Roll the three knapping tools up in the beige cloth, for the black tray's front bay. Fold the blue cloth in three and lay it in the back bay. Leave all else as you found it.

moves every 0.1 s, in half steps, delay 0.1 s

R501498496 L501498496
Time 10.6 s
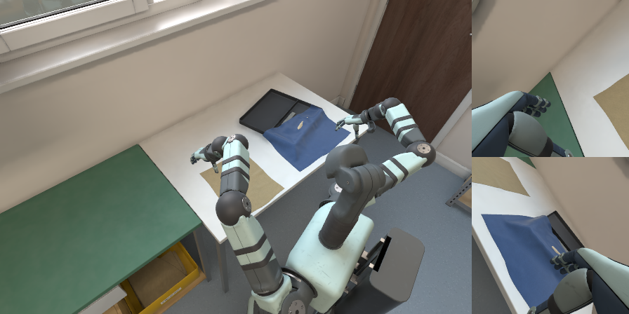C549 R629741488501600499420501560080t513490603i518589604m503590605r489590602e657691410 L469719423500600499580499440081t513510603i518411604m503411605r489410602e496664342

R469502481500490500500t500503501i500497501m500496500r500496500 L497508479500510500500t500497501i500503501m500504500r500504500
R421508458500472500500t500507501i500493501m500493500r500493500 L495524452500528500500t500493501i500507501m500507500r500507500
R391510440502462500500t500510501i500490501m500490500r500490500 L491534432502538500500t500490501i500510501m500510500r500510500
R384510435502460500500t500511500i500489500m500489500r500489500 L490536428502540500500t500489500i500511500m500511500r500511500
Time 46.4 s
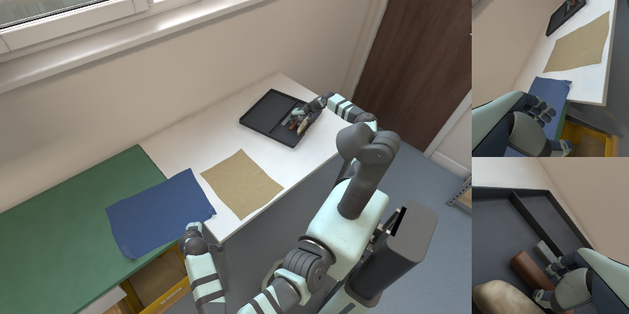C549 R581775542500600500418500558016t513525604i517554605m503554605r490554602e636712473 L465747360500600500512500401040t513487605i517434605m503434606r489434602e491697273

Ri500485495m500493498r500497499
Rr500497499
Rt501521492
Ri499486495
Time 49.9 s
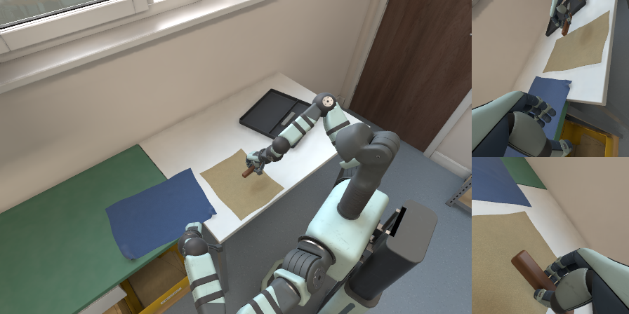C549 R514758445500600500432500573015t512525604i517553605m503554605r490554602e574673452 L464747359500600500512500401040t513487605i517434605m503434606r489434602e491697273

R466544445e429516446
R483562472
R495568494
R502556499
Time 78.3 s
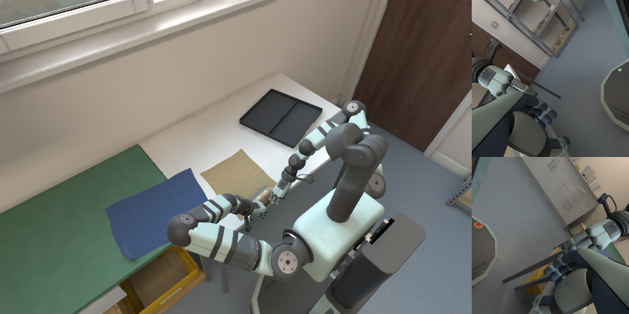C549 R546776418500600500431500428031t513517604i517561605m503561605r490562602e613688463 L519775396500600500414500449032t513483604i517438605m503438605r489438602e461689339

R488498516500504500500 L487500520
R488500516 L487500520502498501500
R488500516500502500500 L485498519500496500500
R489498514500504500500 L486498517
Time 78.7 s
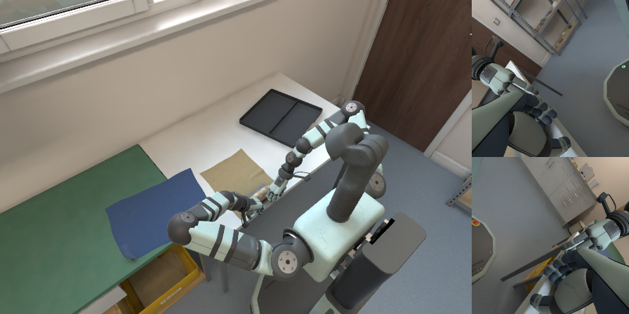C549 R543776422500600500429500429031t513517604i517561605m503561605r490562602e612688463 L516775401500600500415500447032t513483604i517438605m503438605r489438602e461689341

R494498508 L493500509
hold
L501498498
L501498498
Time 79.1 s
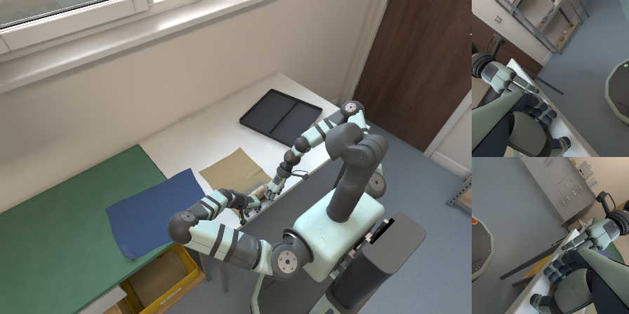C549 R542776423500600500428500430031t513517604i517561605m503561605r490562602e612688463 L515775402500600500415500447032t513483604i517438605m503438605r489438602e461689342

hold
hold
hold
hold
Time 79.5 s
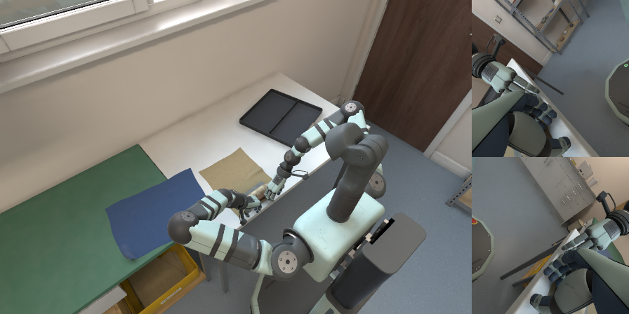C549 R542776423500600500428500430031t513517604i517561605m503561605r490562602e612688463 L515775402500600500415500447032t513483604i517438605m503438605r489438602e461689341

hold
hold
hold
hold
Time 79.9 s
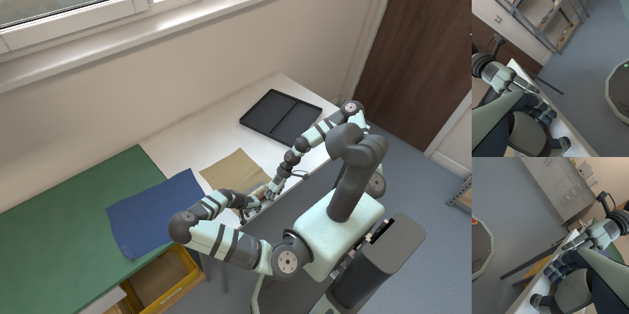C549 R542776423500600500428500430031t513517604i517561605m503561605r490562602e612688463 L515775402500600500415500447032t513483604i517438605m503438605r489438602e461689341

hold
hold
hold
hold
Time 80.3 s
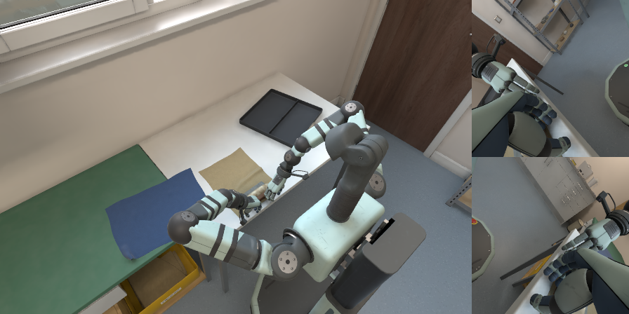C549 R542776423500600500428500430031t513517604i517561605m503561605r490562602e612688463 L515775402500600500415500447032t513483604i517438605m503438605r489438602e461689341

hold
hold
hold
hold
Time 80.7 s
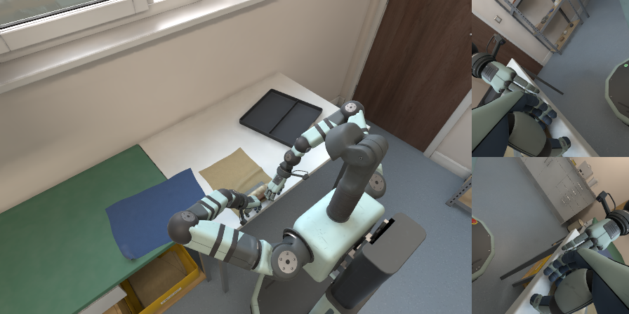C549 R542776423500600500428500430031t513517604i517561605m503561605r490562602e612688463 L515775402500600500415500447032t513483604i517438605m503438605r489438602e461689341

hold
hold
hold
hold
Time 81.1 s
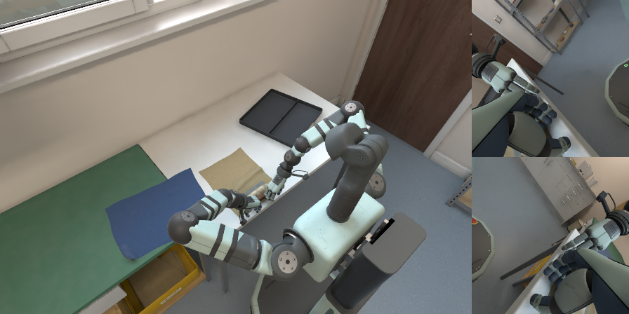C549 R542776423500600500428500430031t513517604i517561605m503561605r490562602e612688463 L515775402500600500415500447032t513483604i517438605m503438605r489438602e461689341

hold
hold
hold
hold
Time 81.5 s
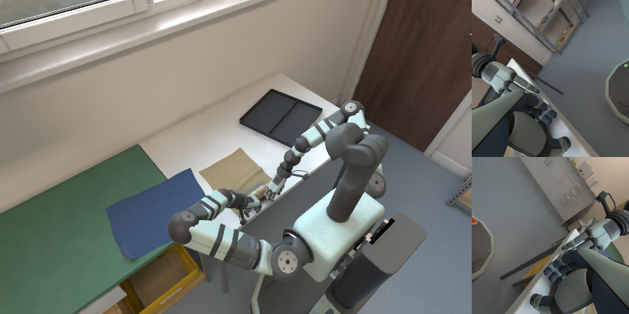C549 R542776423500600500428500430031t513517604i517561605m503561605r490562602e612688463 L515775402500600500415500447032t513483604i517438605m503438605r489438602e461689341

Rr500501499
hold
hold
hold
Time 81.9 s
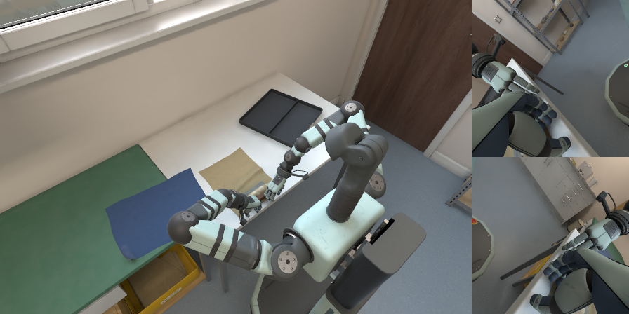C549 R542776423500600500428500430031t513517604i517561605m503561605r490563601e612688463 L515775402500600500415500447032t513483604i517438605m503438605r489438602e461689341

Rr500500501
hold
hold
Rr500499500
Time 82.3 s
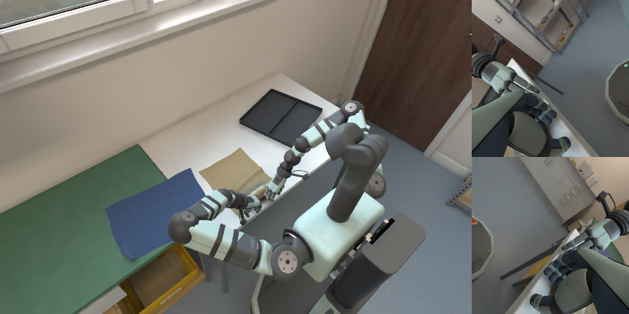C549 R542776423500600500428500430032t513517604i517561605m503561605r490563602e612688463 L515775402500600500415500447032t513483604i517438605m503438605r489438602e461689341

hold
hold
hold
hold
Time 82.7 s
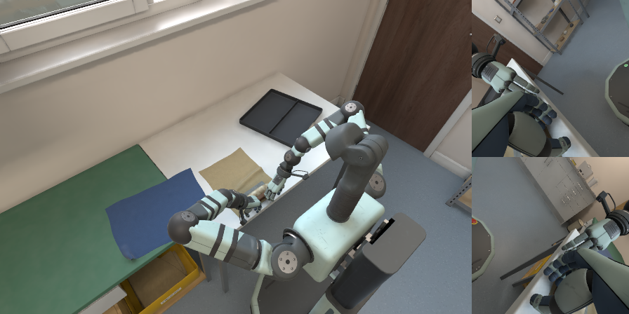C549 R542776423500600500428500430032t513517604i517561605m503561605r490562602e612688463 L515775402500600500415500447032t513483604i517438605m503438605r489438602e461689341

hold
hold
hold
hold
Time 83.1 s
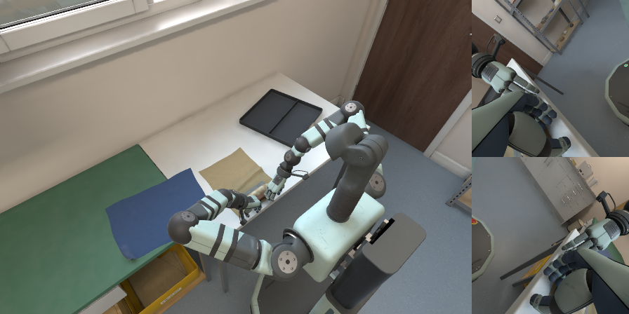C549 R542776423500600500428500430032t513517604i517561605m503561605r490562602e612688463 L515775402500600500415500447032t513483604i517438605m503438605r489438602e461689341

hold
hold
hold
hold
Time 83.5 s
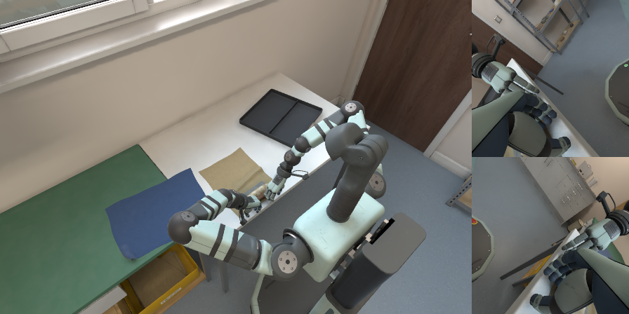C549 R542776423500600500428500430032t513517604i517561605m503561605r490562602e612688463 L515775402500600500415500447032t513483604i517438605m503438605r489438602e461689341

hold
hold
hold
hold
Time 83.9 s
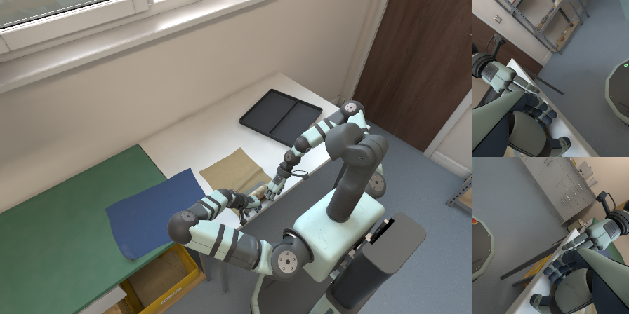C549 R542776423500600500428500430032t513517604i517561605m503561605r490562602e612688463 L515775402500600500415500447032t513483604i517438605m503438605r489438602e461689341

hold
hold
hold
hold
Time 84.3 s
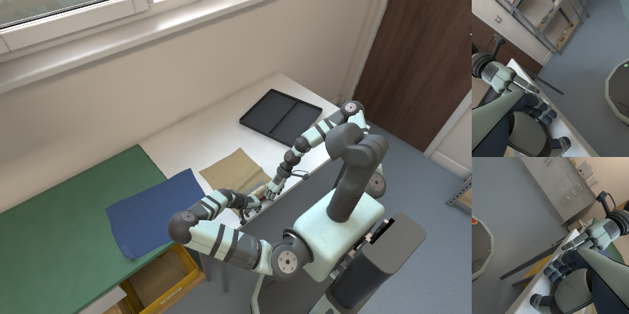C549 R542776423500600500428500430032t513517604i517561605m503561605r490562602e612688463 L515775402500600500415500447032t513483604i517438605m503438605r489438602e461689341

hold
hold
hold
hold
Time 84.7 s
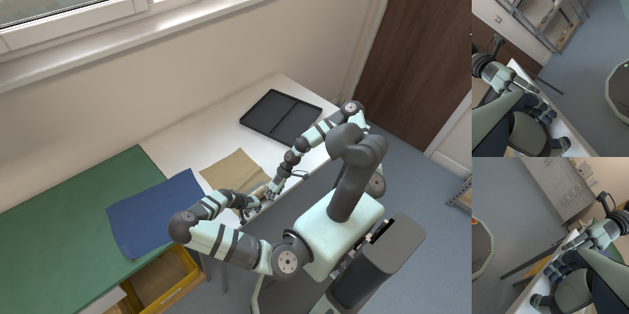C549 R542776423500600500428500430032t513517604i517561605m503561605r490562602e612688463 L515775402500600500415500447032t513483604i517438605m503438605r489438602e461689341

Rr499500500
hold
hold
hold
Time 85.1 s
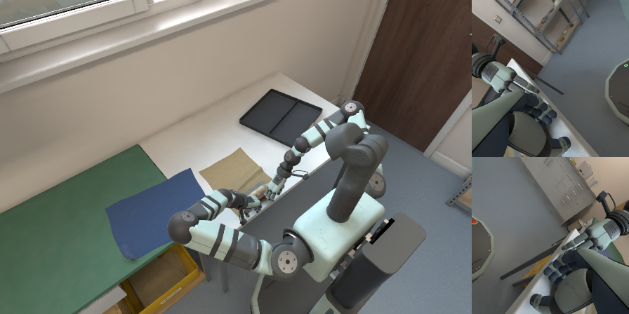C549 R542776423500600500428500430032t513517604i517561605m503561605r489562602e612688463 L515775402500600500415500447032t513483604i517438605m503438605r489438602e461689341

hold
hold
Rr501500500
hold
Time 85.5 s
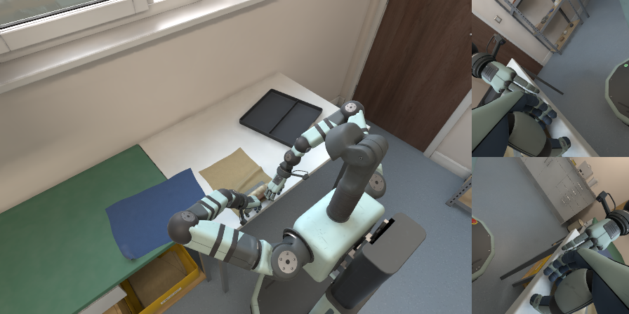C549 R542776423500600500428500430032t513517604i517561605m503561605r489562602e612688463 L515775402500600500415500447032t513483604i517438605m503438605r489438602e461689341

hold
hold
hold
hold
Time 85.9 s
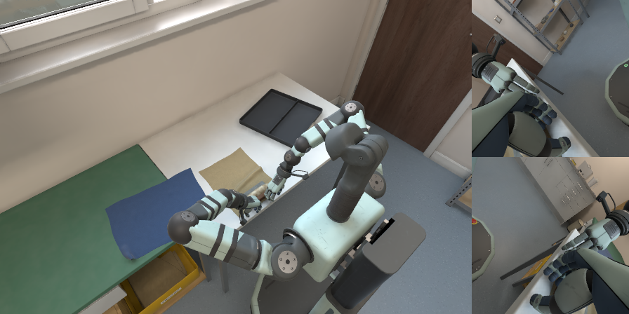C549 R542776423500600500428500430032t513517604i517561605m503561605r490562602e612688463 L515775402500600500415500447032t513483604i517438605m503438605r489438602e461689341

R507474495t500499500i500502500m500502500r500501500 L502474491t500502500i500499500m500498500r500498500
R512446494t500495500i500505500m500505500r500505500 L500446484502498501500t500505500i500495500m500495500r500495500
R510428503502508501500 L485426483502492501500t500509500i500492500m500492500r500491500
R502426514500518500500 L468422485500482500500t500511500i500489500m500490500r500489500
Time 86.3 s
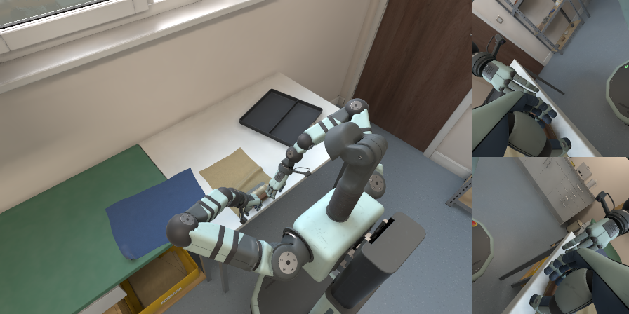C549 R544766423500600500427500432038t513514604i518565605m503565605r490566602e618682460 L513765400500600500417500444040t513487604i517434605m503434605r489434602e462683334

R489444520500536500500 L448440489500464500500t500512500i500489500m500489500r500489500
R480466522500552500500e516490492 L429462492498448499500t500512500i500488500m500488500r500489500
R474476523500558500500 L421474493498442499500t500512500i500490501m500488500r500489500
R471480523500558500500 L422476492500442500500t500512500i500490500m500488500r500488499
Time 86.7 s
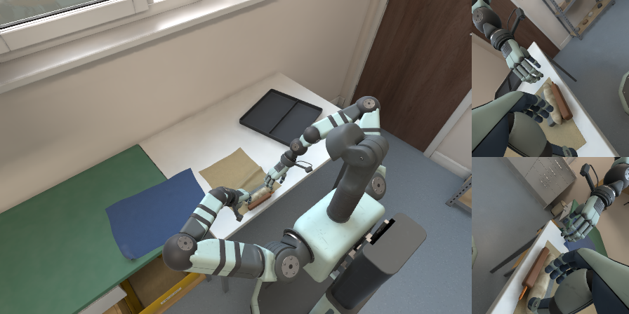C549 R540757428500600500408500461041t513512604i518566605m503566605r490567602e622678458 L499755398500600500441500419069t513501604i517420605m503420606r489420603e463683317

R471482520499560502500 L426476490502442501500t500510499i500493500m500490500r500490499e502518446
R472484513499560502500 L432480489502442501500i500494499
R475488506500560500500 L446486490500444500500
R479492501502560501500 L461492492500448500500
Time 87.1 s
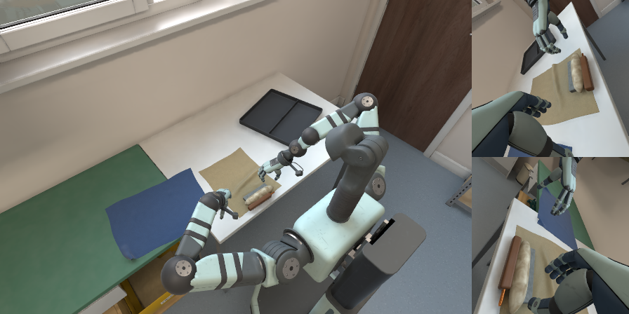C549 R533754432501600500400501506041t513512604i518566605m503566605r490567602e614671454 L484751396501600500482500402081t513510603i518412604m503411606r489410602e464686307

R481494498500558503500 L468494492499450502500
R481494495499558502500 L469496491499450502500
R481496492499560502500e413460443 L469496491500450500500
R481496492499560502500e410466436 L469496491502450501500
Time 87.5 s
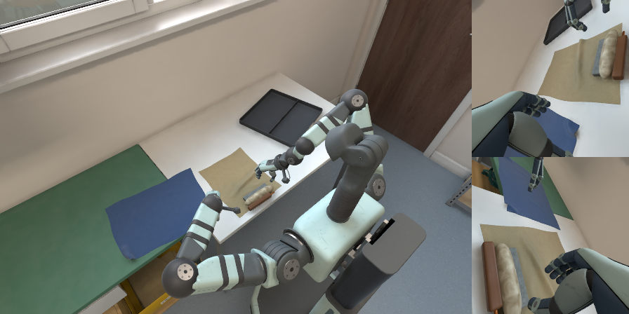C549 R529753431500600500413500549041t513512604i518566605m503566605r490567602e597661443 L477750394501600500520500402081t513511603i518411604m503410606r489410602e465684306

R479494494500560500500e415472430 L468496492502450501500
R482494493500556500500 L471496492500454500500
R491498495499536502500 L484496495500472500500
L497496500499490502500
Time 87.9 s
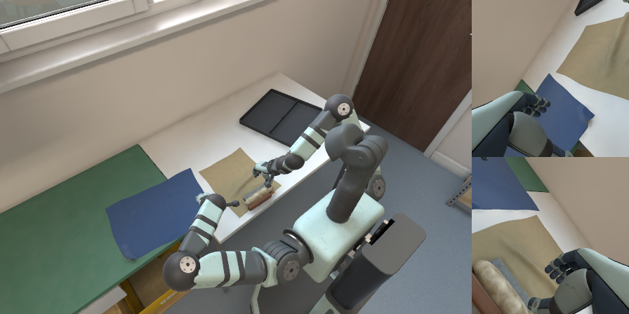C549 R524752430500600500437500578041t513512604i518566605m503566605r490567602e582656430 L470750392500600501550500413081t513511603i518411604m503410606r489410602e466679309

L504498501
R504500501500500500500
hold
hold
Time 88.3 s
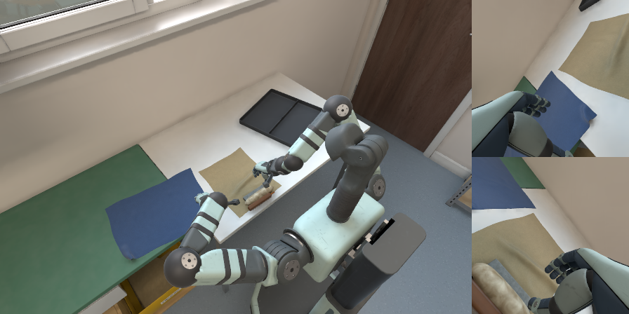C549 R525752430500600500438500578041t513512604i518566605m503566605r490567602e582656430 L470750392500600500551500414081t513511603i518411604m503410606r489410602e466678310

hold
L504498501
hold
hold
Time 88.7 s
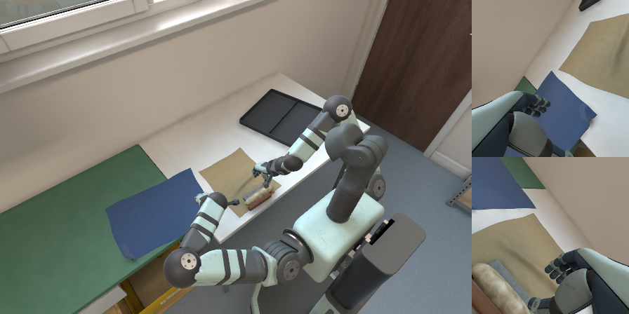C549 R524752430500600500438500578041t513512604i518566605m503566605r490567602e582656430 L470750392500600500551500414081t513511603i518411604m503410606r489410602e466678310

hold
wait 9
R501524486500502500500
R500550472500504500500
R498560470500504500500
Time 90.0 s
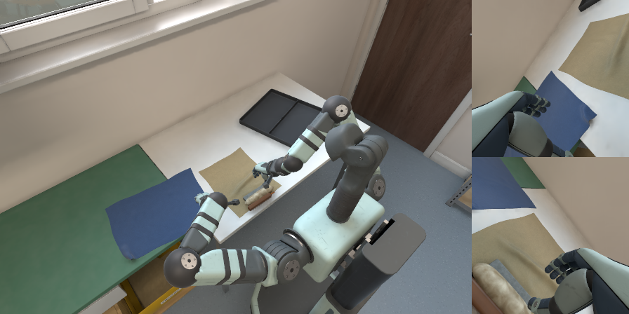C549 R524756428500600500439500579041t513512604i518566605m503566605r490567602e576659428 L471750392500600500551500414081t513511603i518411604m503410606r489410602e466678310

R500556477500504500500
R503548487
R504542495
R503534500
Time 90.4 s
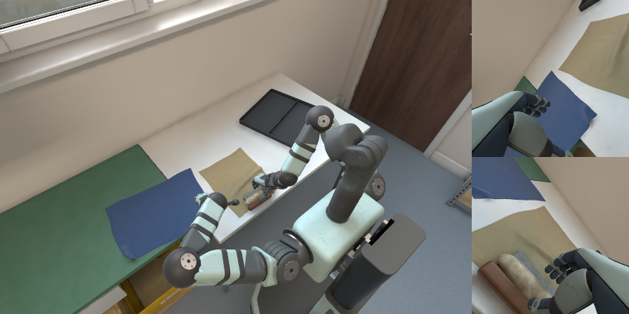C549 R524767424501600500440500580041t513512604i518566605m503566605r490567602e566665425 L470750392500600500551500414081t513511603i518411604m503410606r489410602e466678310

R503524500
R501512498
hold
hold
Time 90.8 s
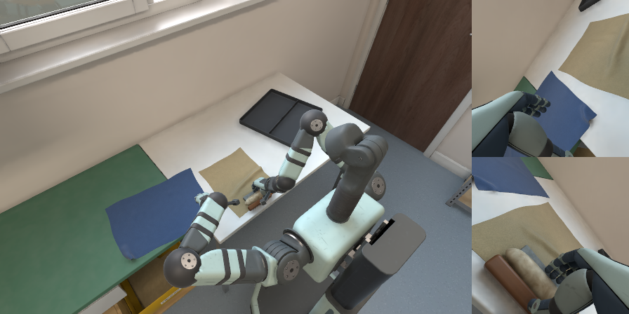C549 R524771424500600500440500580043t512511604i518566605m503566605r490567602e564667425 L470750392500600500550500414081t513511603i518411604m503410606r489410602e466678310

Rt501502501
hold
Rt501505500i500497500m500496500r500496500 L503498500
Ri500495500m500495500r500495500
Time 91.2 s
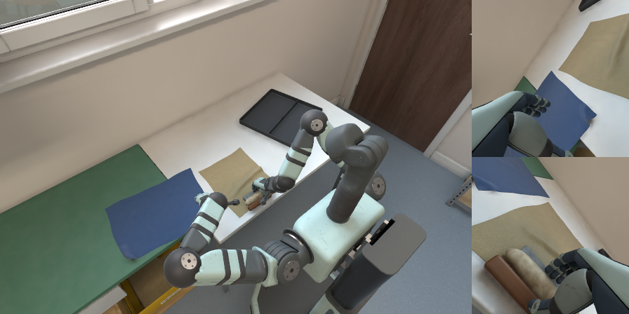C549 R524771424501600500440501580043t512510605i518566605m503566605r490567602e564667426 L470750392500600500551500414081t513511603i518411604m503410606r489410602e466678310

R504504501t501505500m500495500
Rt501505500i500496500m500499500r500495500
Ri500501500m500501500r500495500
Rr500495500
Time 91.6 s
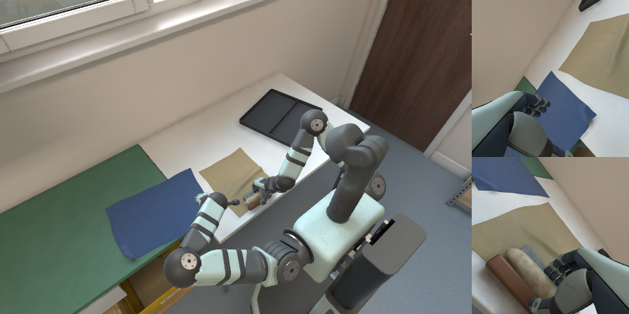C549 R524771424501600500440501580038t512512604i518562605m503563605r490561602e564667426 L470750392500600500551500414081t513511603i518411604m503410606r489410602e466678310

Rt501506500r500495500
Rr499500500
hold
Rt501506500r500500499
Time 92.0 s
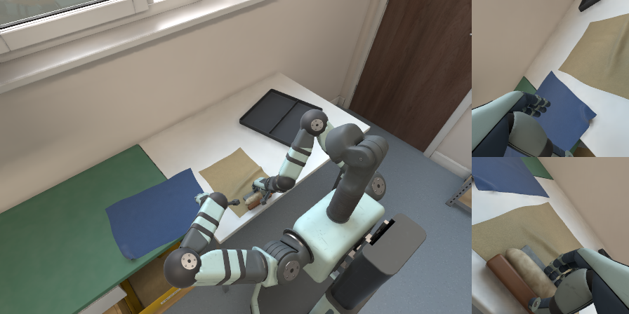C549 R524771424501600500440501580038t512513605i518564605m503564605r489560603e564667426 L470750392500600500551500414081t513511603i518411604m503410606r489410602e466678310

Rt501506500
Rt501506500
Rt501507500
Rr500499500
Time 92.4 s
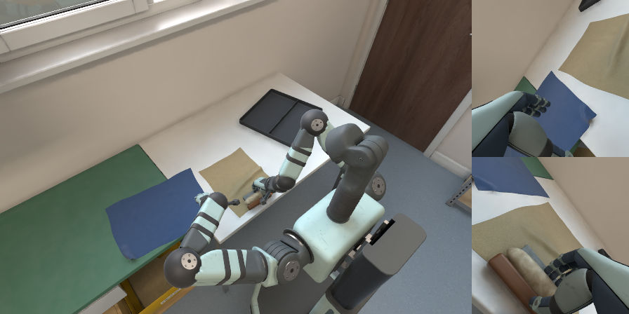C549 R524771424501600500440501580037t512514605i518564605m503565605r490561602e564667426 L471750392500600500551500414081t513511603i518411604m503410606r489410602e466678310

Rr500499500
Rt501507499r500499500
Rt501508499r500499500
hold
Rt501507500i500500501r500499500
Ri500500501r500499500
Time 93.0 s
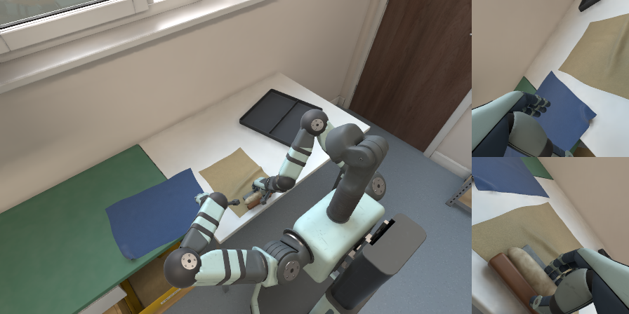C549 R524771424501600500440501580037t512515605i518565606m503565606r489561602e564667426 L471750392500600500551500414081t513511603i518411604m503410606r489410602e466678310

Ri500499500
R503506500t500508499i500500499
Rt500509499
hold
hold
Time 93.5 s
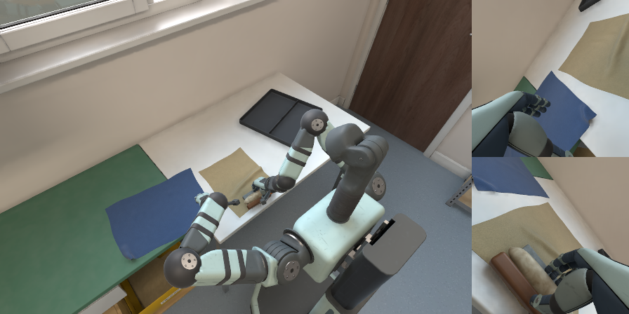C549 R524771424500600500440500580036t512517605i518566605m503566606r489562603e564667426 L470750392500600500551500414081t513511603i518411604m503410606r489410602e466678310

Ri500500501m500499499r500499500
Rt500507499
hold
Ri500499500m500499500
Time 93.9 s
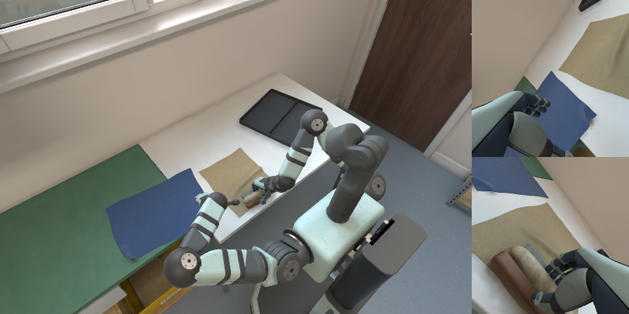C549 R524771425500600500441500580034t512521605i518568606m503567605r489563603e564667426 L470750392500600500551500414081t513511603i518411604m503410606r489410602e466678310

Ri500500499m500499500r500498499
Rm500499500r500498499
Rr500499499
Rt500501499i500499500
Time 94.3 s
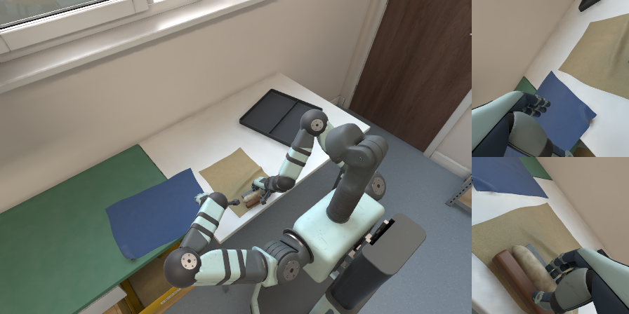C549 R524771425500600500441500580033t513523605i517569605m503569605r489564602e564667425 L470750392500600500551500414081t513511603i518411604m503410606r489410602e466678310

Rt500506498i500495500m501497499r501499500
hold
hold
Rr500499500
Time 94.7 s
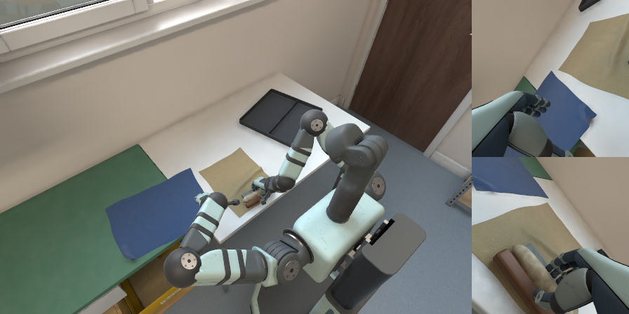C549 R524771425500600500441500580030t513526603i518568605m503568605r490564602e564667425 L470750392500600500551500414081t513511603i518411604m503410606r489410602e466678310

Rm500498500r500499500
hold
hold
hold
